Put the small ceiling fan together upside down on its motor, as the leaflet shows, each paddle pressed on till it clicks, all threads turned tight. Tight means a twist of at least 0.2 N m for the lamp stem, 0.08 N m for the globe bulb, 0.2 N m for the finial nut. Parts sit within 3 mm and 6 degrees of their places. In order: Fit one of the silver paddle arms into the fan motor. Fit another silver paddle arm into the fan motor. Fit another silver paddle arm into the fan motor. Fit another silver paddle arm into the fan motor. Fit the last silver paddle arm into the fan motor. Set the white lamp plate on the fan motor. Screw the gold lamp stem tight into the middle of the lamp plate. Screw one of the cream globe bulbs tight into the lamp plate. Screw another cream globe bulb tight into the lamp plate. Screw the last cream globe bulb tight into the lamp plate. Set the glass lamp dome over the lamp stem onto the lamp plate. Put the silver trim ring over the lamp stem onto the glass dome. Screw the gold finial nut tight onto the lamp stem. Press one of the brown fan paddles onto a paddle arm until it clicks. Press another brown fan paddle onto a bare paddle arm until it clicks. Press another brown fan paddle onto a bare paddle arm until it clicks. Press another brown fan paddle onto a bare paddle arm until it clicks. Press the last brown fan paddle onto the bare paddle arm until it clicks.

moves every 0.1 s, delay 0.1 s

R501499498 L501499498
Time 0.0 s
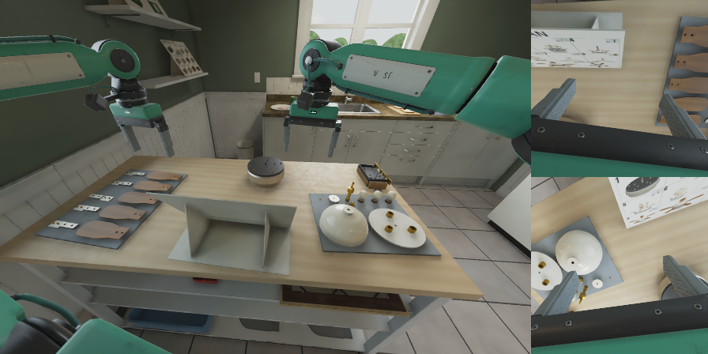C535 R528558357500600499405501531110e591515289 L418557359500600500405500531110e362512286 E517534

E492501
E471504
E440509
E407514
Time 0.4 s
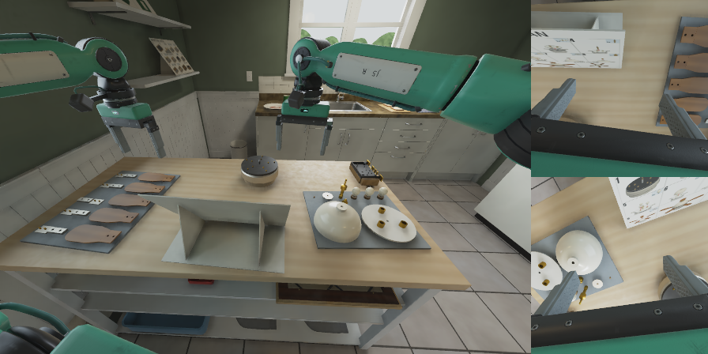C535 R519557359501600499403501524110e587515295 L409556354500600500403500524110e358511277 E513535

E380518
E361520
E353521
E355521
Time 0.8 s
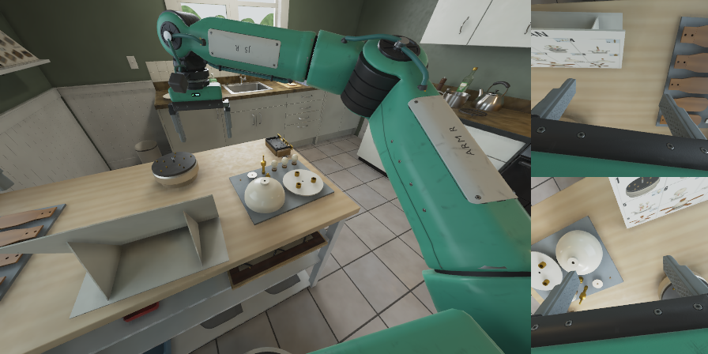C540 R448555353501600500404501473110e538513331 L356554294500600500404500472110e350509201 E483539

E367519
E389516
E421512
hold
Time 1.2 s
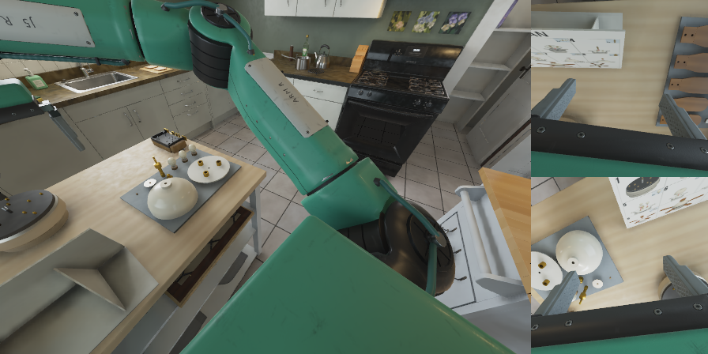C544 R387553308501600500433501426110e475511338 L340552209500600500433500426110e384507127 E451544

hold
hold
hold
hold
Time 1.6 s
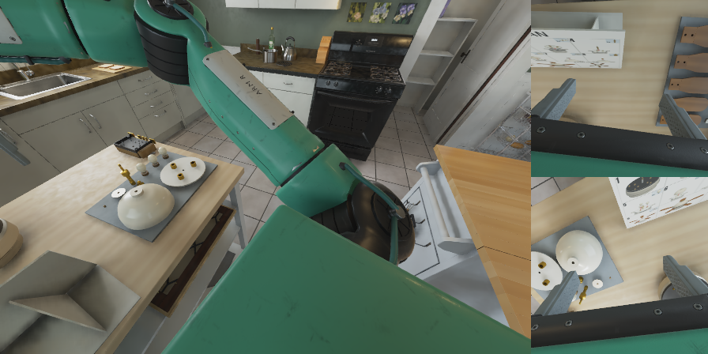C545 R379553297501600500441501419110e463511335 L342552193500600500441500419110e394507117 E445545

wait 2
B500499500
B501495501
B501489503
B502481505
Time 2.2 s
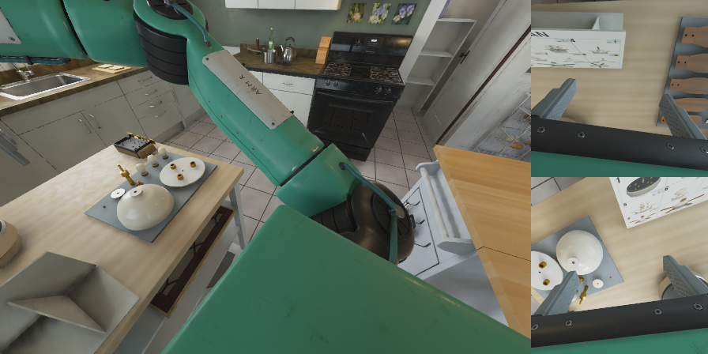C545 R379553297501600500441501419110e463511336 L342552193500600501441501419110e394507117 E445545

B503474507
B504468509
B505461511
B506454513
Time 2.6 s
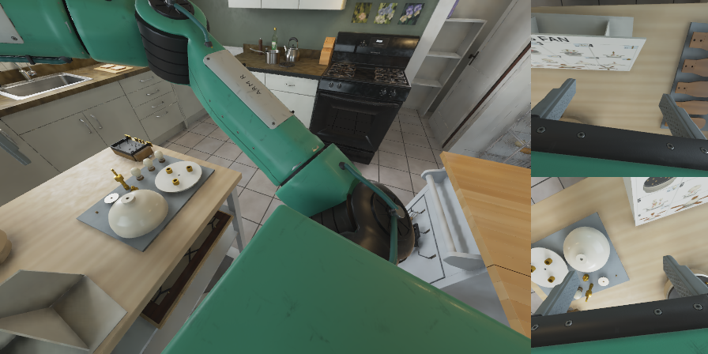C545 R379553297501600500441501419110e463511334 L342552193500600500441500419110e393507116 E445545

B507450514
B507445515
B508440516
B508437517
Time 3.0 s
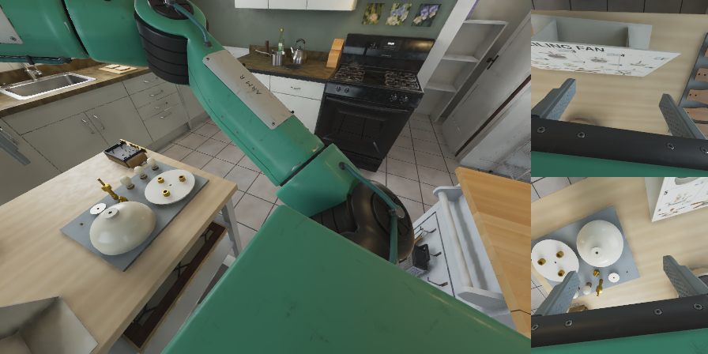C545 R379553297501600500441501419110e462511333 L342552193500600500441500419110e392507115 E445545

B508434518
B509431519
B509431519
B509430519
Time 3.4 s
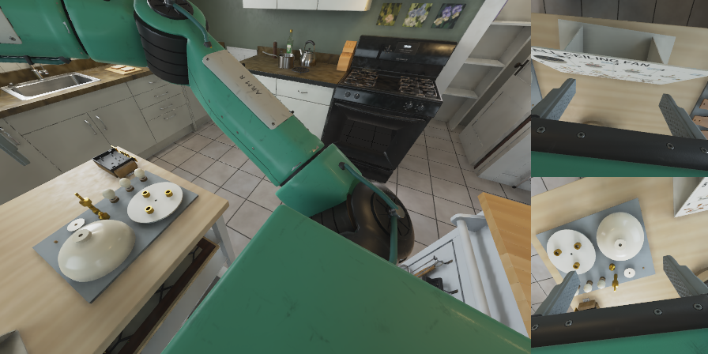C545 R379553297501600500441501419110e462511332 L342552193500600500441500419110e392507114 E445545

B509429519
B509430519
B509432519
B509434518
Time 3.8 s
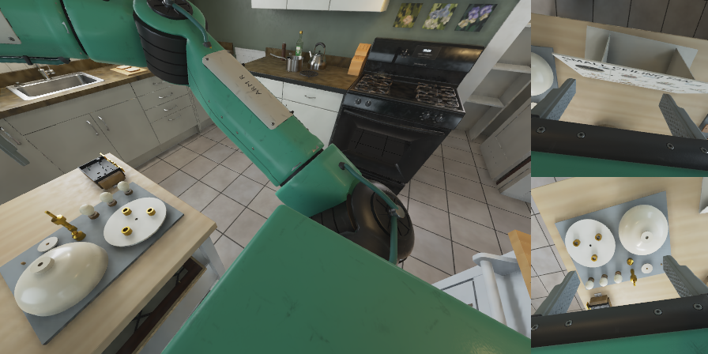C545 R379553297501600500441501419110e462511332 L342552193500600500441500419110e392507114 E445545

B509437517
B508440516
B507445515
B506450514
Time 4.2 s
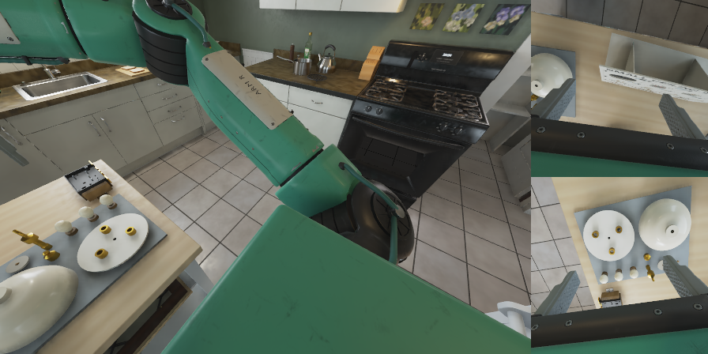C545 R379553296501600500441501419110e462511332 L342552193500600500441500419110e392507114 E445545

B506455512
B505461510
B504468509
B503474508
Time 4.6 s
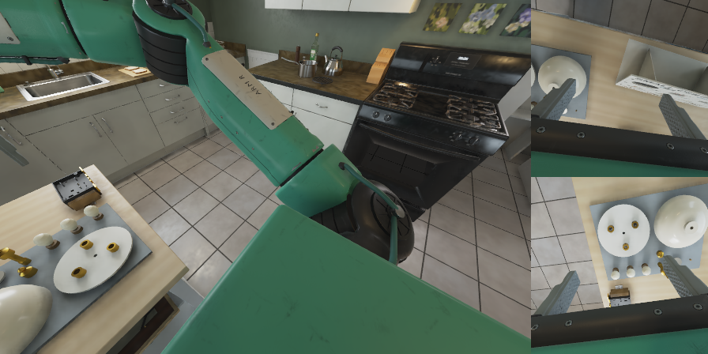C545 R379553296501600500441501419110e462511333 L342552193500600500441500419110e393507115 E445545

B502481505
B501488503
L501499499
B501497502
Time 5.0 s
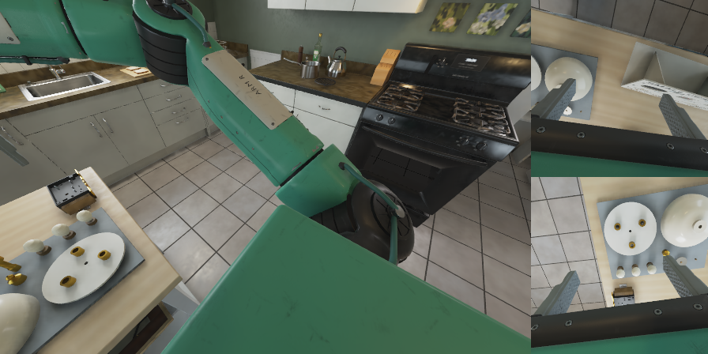C545 R379553296501600500441500419110e462511334 L342552193500600500441500419110e394507116 E445545

B501494505
B501489510
B502485513
B503480516
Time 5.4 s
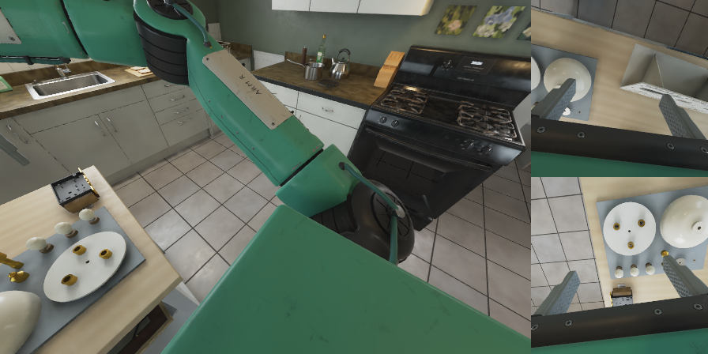C545 R379553297501600500441501419110e464511335 L342552193500600500441501419110e394507117 E445545

B503475520
B504471524
B505468528
B505464531
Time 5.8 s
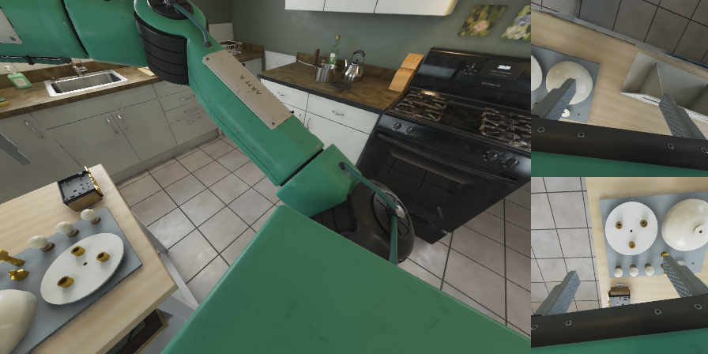C545 R379553297501600500441501419110e463511335 L342552193500600500441500419110e393507116 E445545

B506459535
B507455537
B508452540
B508449543
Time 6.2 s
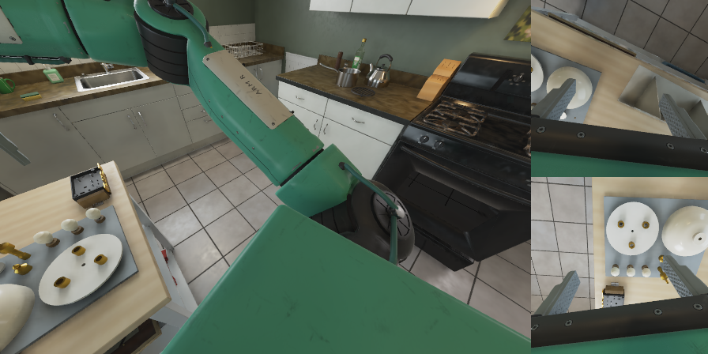C545 R379553297501600500441501419110e463511336 L342552193500600500441500419110e394507117 E445545

B509446546
B509443548
B510440550
B510437553
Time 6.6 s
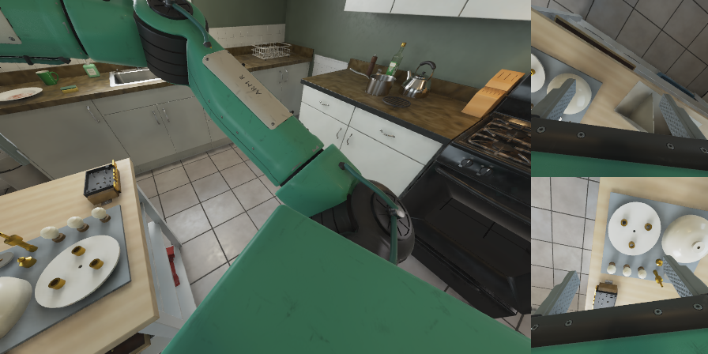C545 R379553297501600500441501419110e463511336 L342552193500600500441500419110e395507117 E445545

B511435555
B511433556
B512431558
B512429560
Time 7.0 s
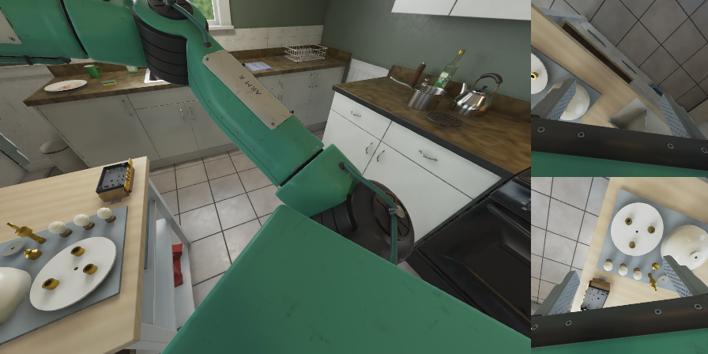C545 R379553297501600500441501419110e463511333 L342552193500600500441500419110e390507116 E445545

B513429560
B513428560
B513427562
B513427562
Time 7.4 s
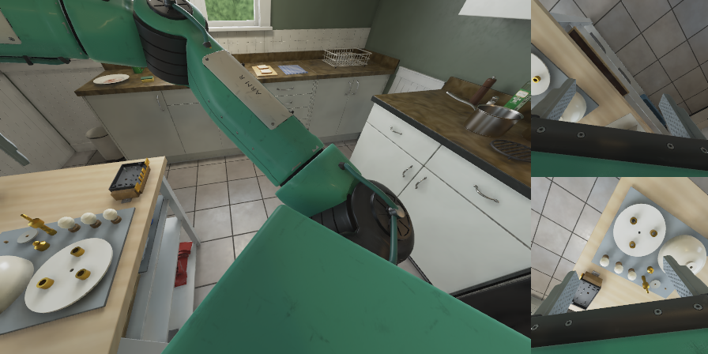C545 R379553297501600500441501419110e463511333 L342552193500600500441500419110e390507116 E445545

B513428561
B513426562
B512428561
B512428561
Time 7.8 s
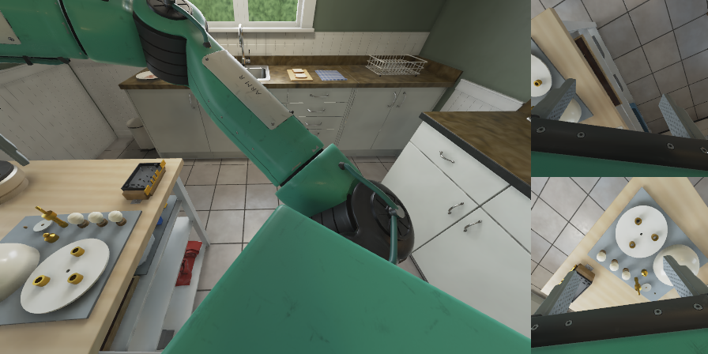C545 R379553297501600500441501419110e463511333 L342552193500600500441500419110e390507116 E445545

B512429560
B512431558
B512433556
B512433556
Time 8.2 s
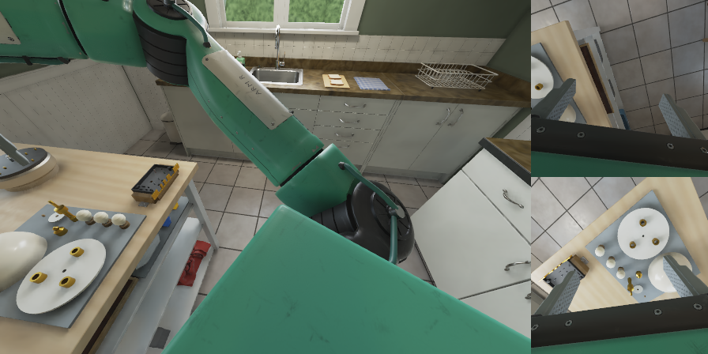C545 R379553297501600500441501419110e463511333 L342552193500600500441500419110e390507116 E445545

B511436555
B510439551
B510440550
B509443548
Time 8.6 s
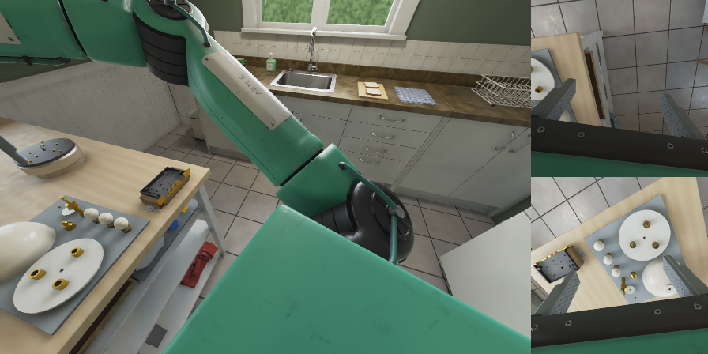C545 R379553297501600500441501419110e463511333 L342552193500600500441500419110e391507116 E445545

B508448544
B508450542
B507454539
B507456537
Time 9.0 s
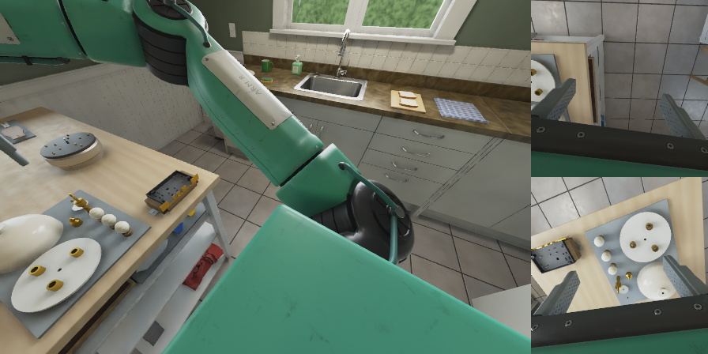C545 R379553296501600500441501419110e463511333 L342552193500600500441500419110e391507116 E445545

B506461533
B505465529
B504469526
B504474523
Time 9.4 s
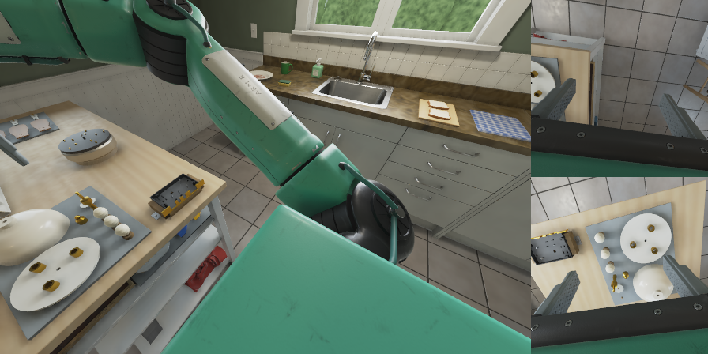C545 R379553296501600500441501419110e462511335 L342552193500600500441500419110e394507116 E445545

B503478519
B502482515
B502486511
B502490508
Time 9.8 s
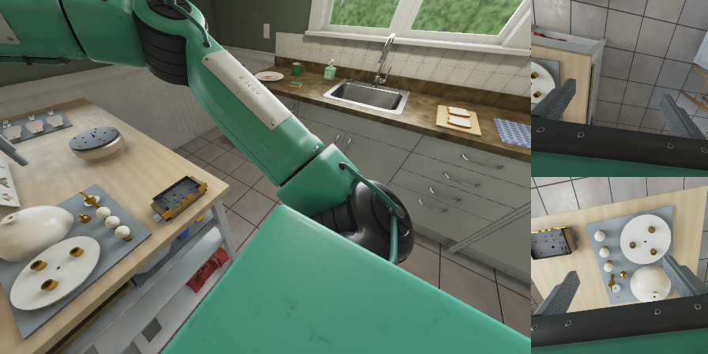C545 R379553296501600500441501419110e463511334 L342552193500600500441500419110e393507116 E445545

hold
hold
hold
hold
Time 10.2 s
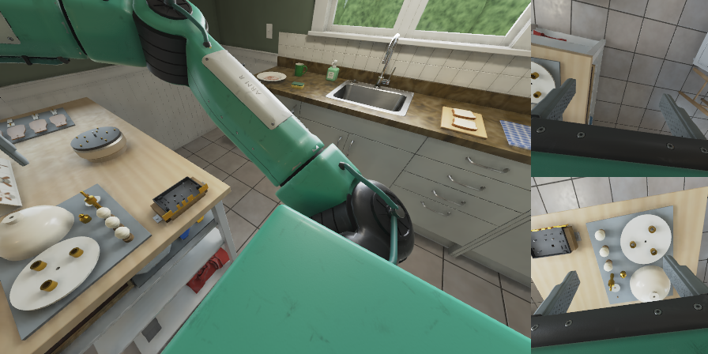C545 R379553296501600500441501419110e463511335 L342552193500600500441500419110e395507116 E445545

hold
hold
hold
hold
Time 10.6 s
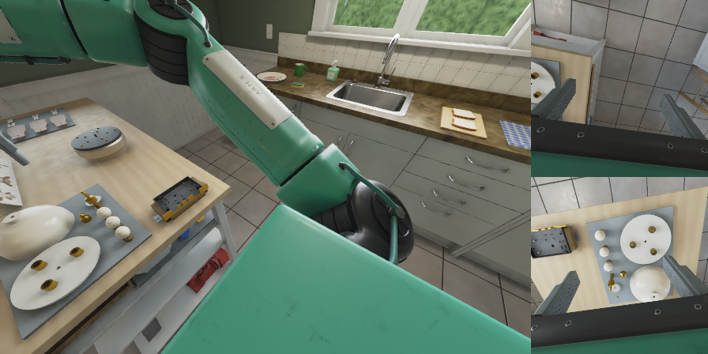C545 R379553297501600500441501419110e463511335 L342552193500600500441500419110e394507116 E445545

hold
B500499501
B499496504
B497492508
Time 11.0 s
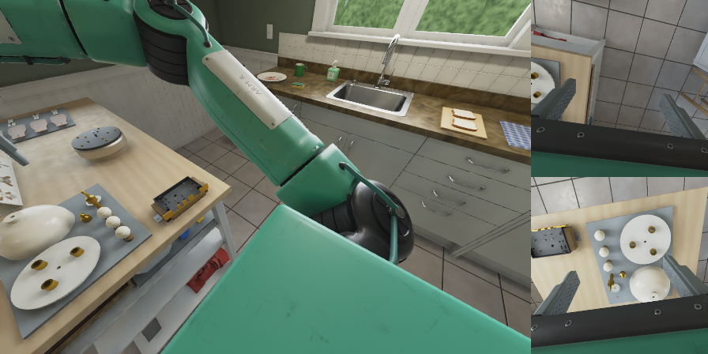C545 R379553297501600500441501419110e463511335 L342552193500600500441500419110e394507117 E445545

B496487513
B495483517
B494479520
B493474524
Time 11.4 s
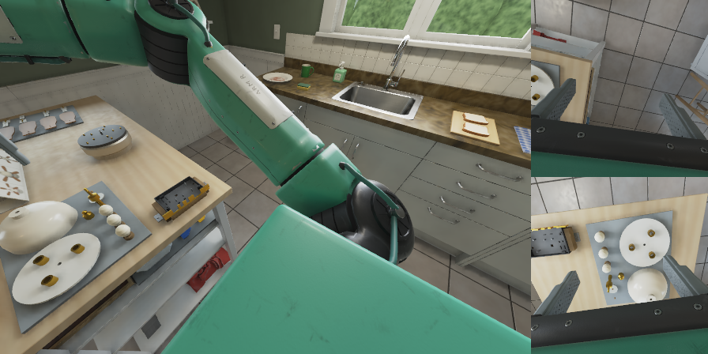C545 R379553297501600500441501419110e463511336 L342552193500600500441500419110e395507117 E445545

B492470529
B491467533
B490464536
B489460540
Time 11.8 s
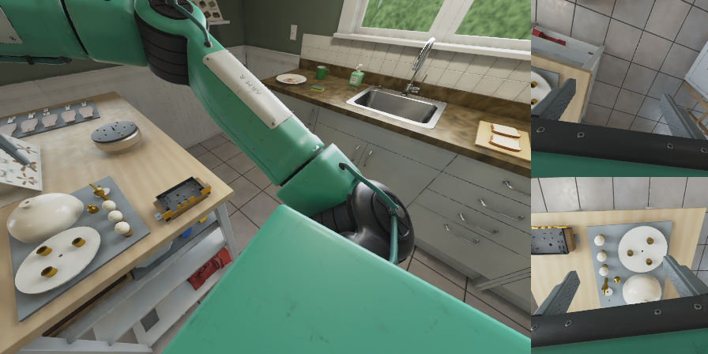C545 R379553297501600500441501419110e463511336 L342552193500600500441500419110e395507117 E445545

B488456543
R502499501 B488452546
B487449549
B486447552
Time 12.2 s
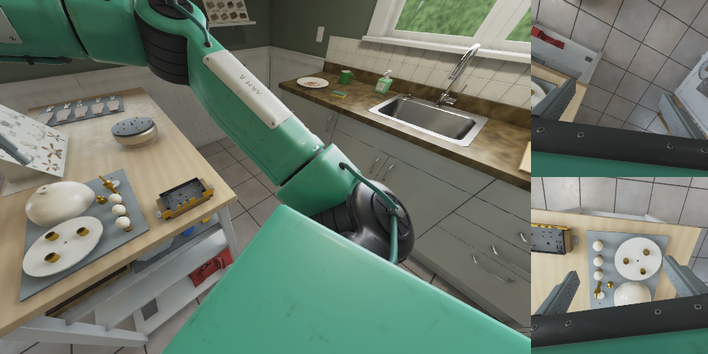C545 R379553297501600500441501419110e463511336 L342552193500600500441500419110e395507117 E445545

B486444555
B486442557
B485439560
B484436562
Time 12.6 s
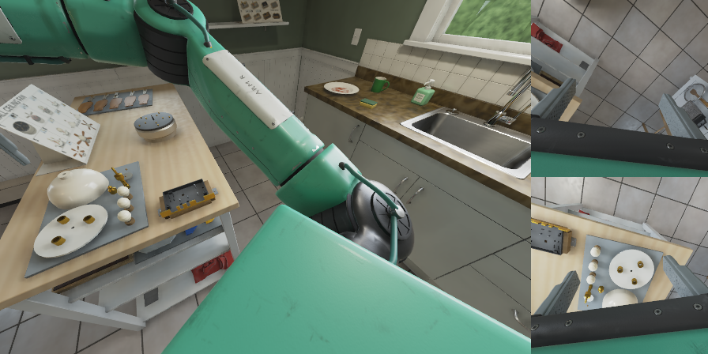C545 R379553297501600500441501419110e463511335 L342552193500600500441500419110e390507118 E445545

B484434564
B484433565
B483430568
B483430569
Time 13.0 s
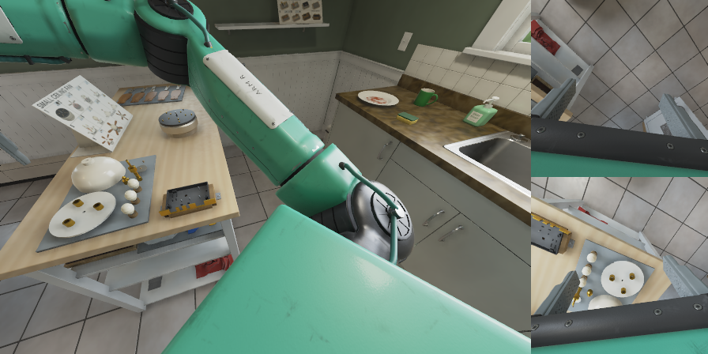C545 R379553297501600500441501419110e463511336 L342552193500600500441500419110e395507117 E445545

B483430569
B483428570
B483428570
B483428570
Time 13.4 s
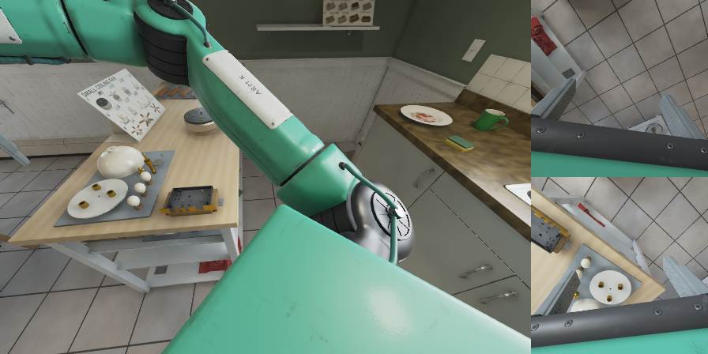C545 R379553297501600500441501419110e463511336 L342552193500600500441500419110e394507117 E445545

B483427570
B483427571
B483429570
B483428570
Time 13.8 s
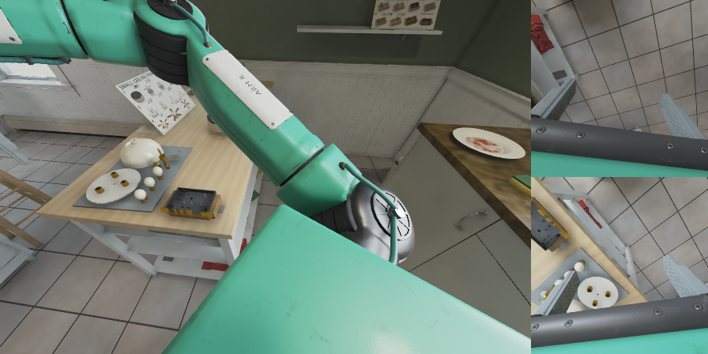C545 R379553297501600500441501419110e462511335 L342552193500600500441500419110e394507117 E445545

B483429569
B483431567
B484433565
B484434564
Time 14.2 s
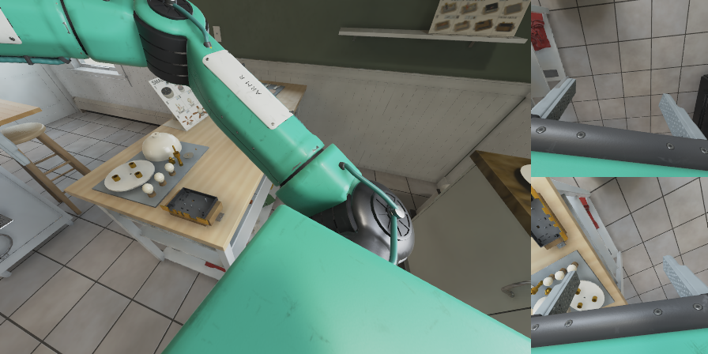C545 R379553297501600500441501419110e462511336 L342552193500600500441500419110e394507117 E445545

B485437561
B485439559
B486442557
B486444555
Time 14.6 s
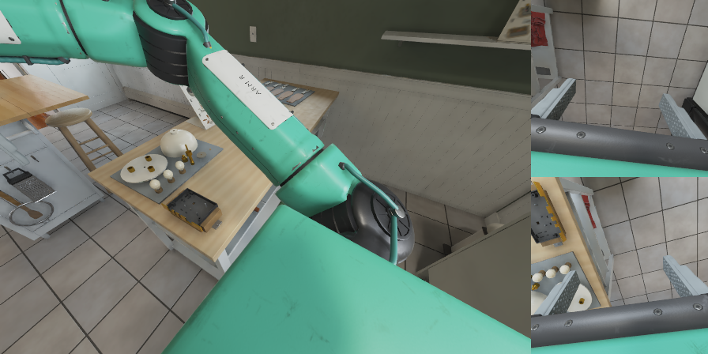C545 R379553297501600500441501419110e462511334 L342552193500600500441500419110e389507117 E445545

B486447553
B487450549
B488453546
B489456543
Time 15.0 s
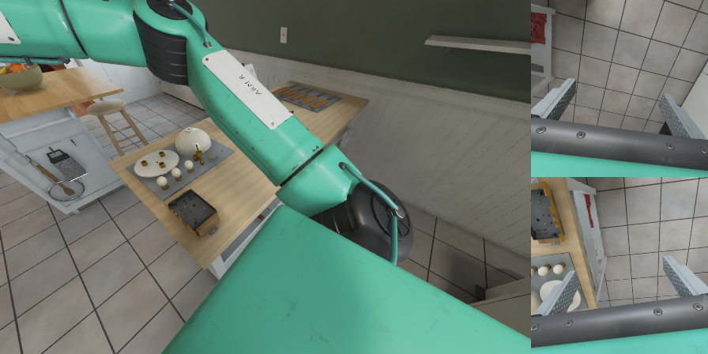C545 R379553297501600500441501419110e462511335 L342552193500600500441500419110e390507117 E445545

B489460539
B490464535
B491468531
B492471528
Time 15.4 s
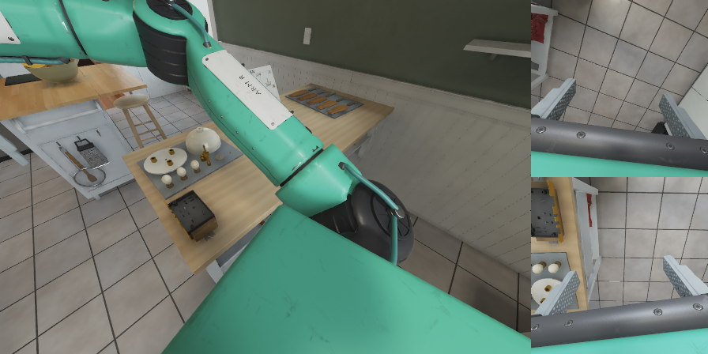C545 R379553297501600500441501419110e462511335 L342552193500600500441500419110e394507116 E445545

B493475525
B495480520
B495484516
B496488512
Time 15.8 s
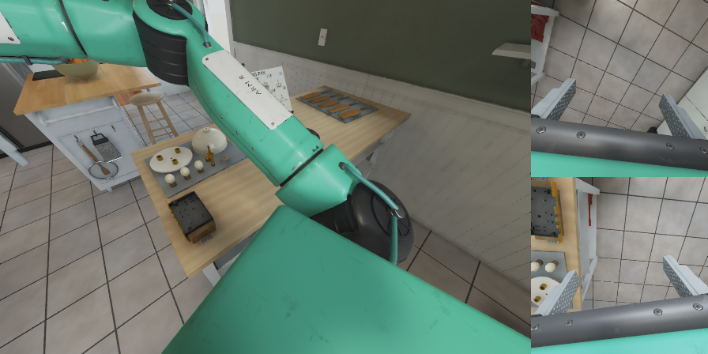C545 R379553297501600500441501419110e462511335 L342552193500600500441500419110e393507116 E445545

B498492508
B499496504
B499498501
B497496502
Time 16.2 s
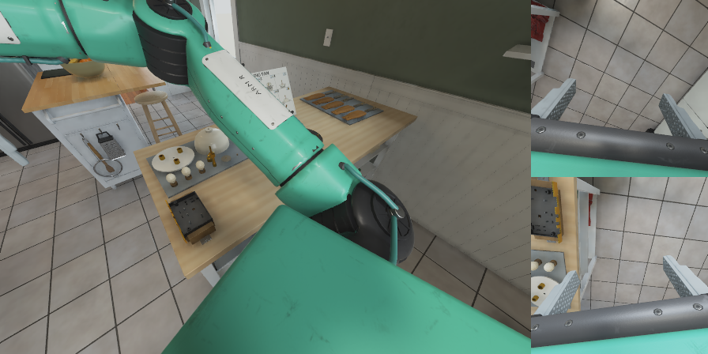C545 R379553297501600500441501419110e462511335 L342552193500600500441500419110e394507116 E445545

B495492503
B492488505
B490484506
B488481508
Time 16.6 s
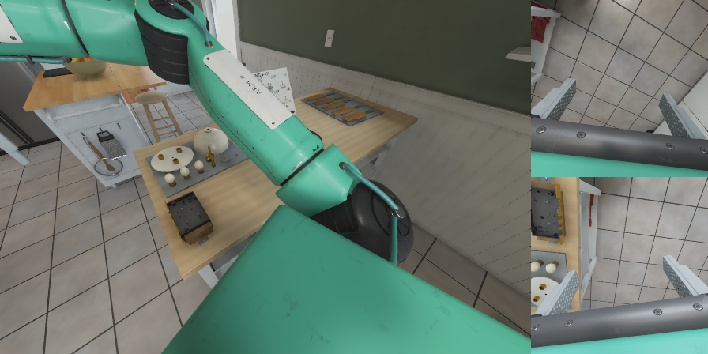C545 R379553297501600500441501419110e463511335 L342552193500600500441500419110e394507117 E445545

B485477510
B483473511
B481470512
B479467514
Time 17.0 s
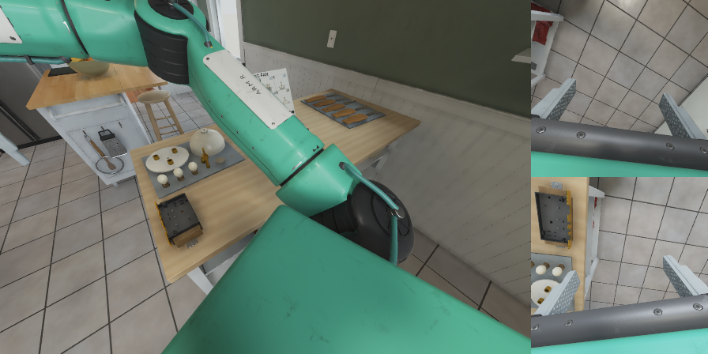C545 R379553297501600500441501419110e462511335 L342552193500600500441500419110e393507117 E445545

B477463515
B474459516
B472457518
B471454519
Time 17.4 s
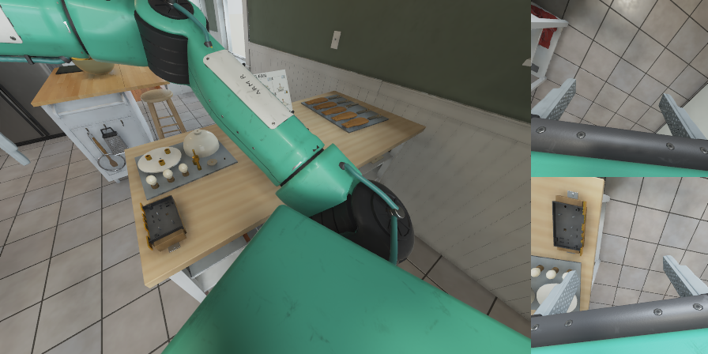C545 R379553297501600500441501419110e462511335 L342552193500600500441500419110e392507116 E445545

B470452519
B469450521
B468447522
B465444523
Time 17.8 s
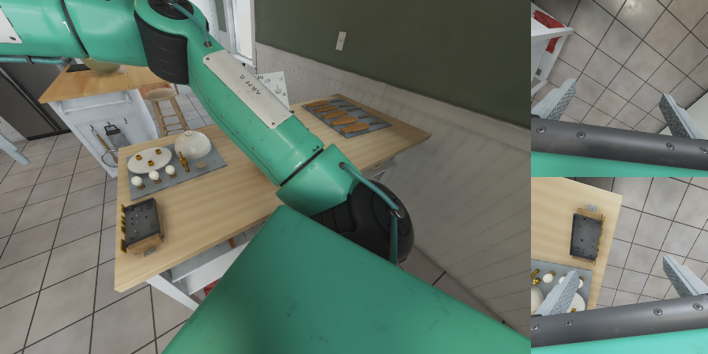C545 R379553297501600500441501419110e463511336 L342552193500600500441500419110e395507117 E445545

B464443523
B463441524
B463440524
B462438525
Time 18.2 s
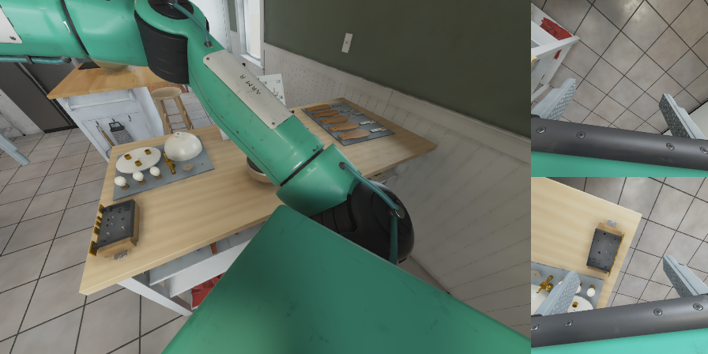C545 R379552297501600500441501419110e460511335 L342552193500600500441500419110e390507116 E445545

B461437526
B461437526
B461437525
B461436526
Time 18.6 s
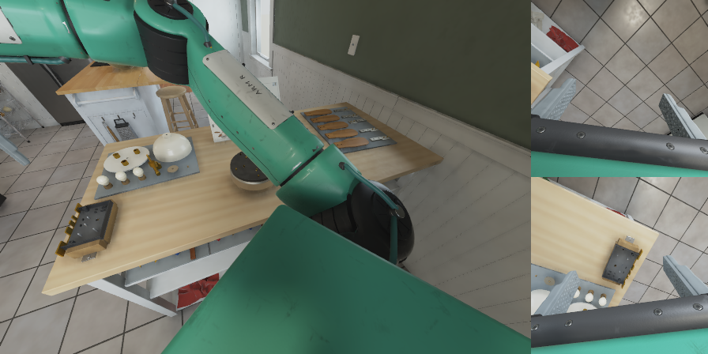C545 R379553297501600500441501419110e460511334 L342552193500600500441500419110e390507116 E445545

B461438526
B461437526
B462438525
B462438525
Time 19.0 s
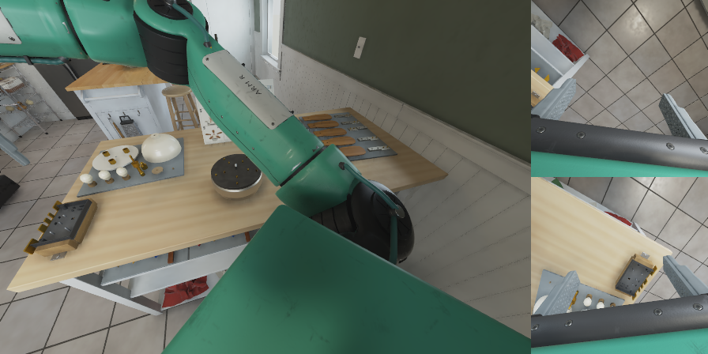C545 R379553297501600500441501419110e460511334 L342552193500600500441500419110e390507116 E445545

B462439525
B463441524
B464443523
B465444523
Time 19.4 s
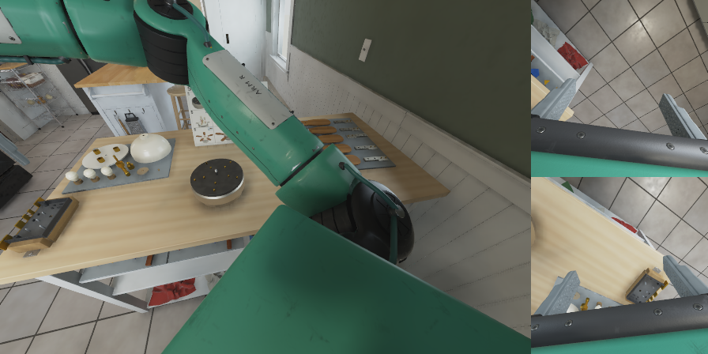C545 R379552297501600500441501419110e460511334 L342552193500600500441500419110e390507116 E445545

B466445523
B468448521
B469450520
B471453519
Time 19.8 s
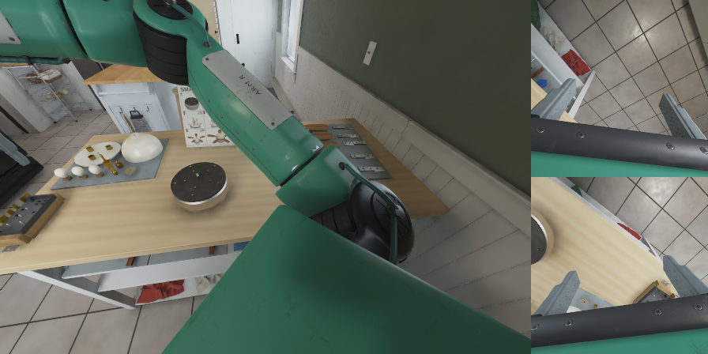C545 R379553297501600500441501419110e462511335 L342552193500600500441500419110e394507116 E445545

B472455518
B473458517
B476462516
B478465515
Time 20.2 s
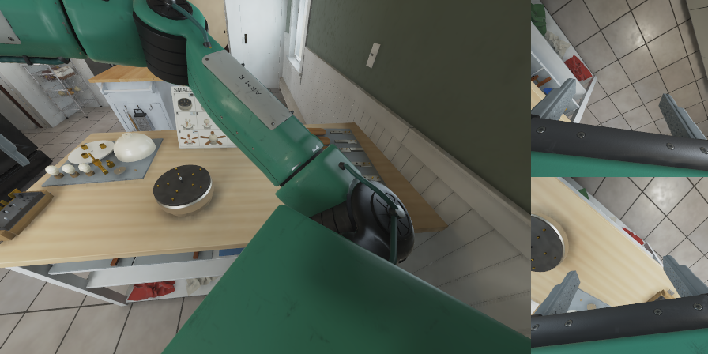C545 R379553297501600500441501419110e461511334 L342552193500600500441500419110e391507116 E445545

B480469513
B482471512
B484475510
B486479509
